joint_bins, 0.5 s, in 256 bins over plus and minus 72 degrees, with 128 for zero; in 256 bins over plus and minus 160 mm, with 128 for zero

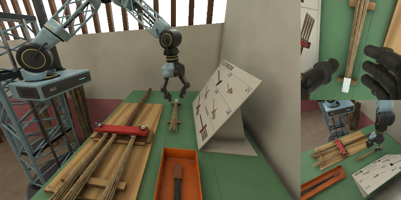R joints -45 47 -43 101 43 46 149, 741 164 95, 8 0 -100, -97 -21 -8, 40, tips 0 -33 176, 30 30 178, 0 30 178, -30 31 179. Torso joints 476. Base. Camera 843 -561 377, -29 87 -39, 95 29 -6

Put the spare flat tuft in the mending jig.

129 135 129 123 130 133 139 67 128 128 128 128 128 128 128 128 128 128 128 128 128 128 128 128
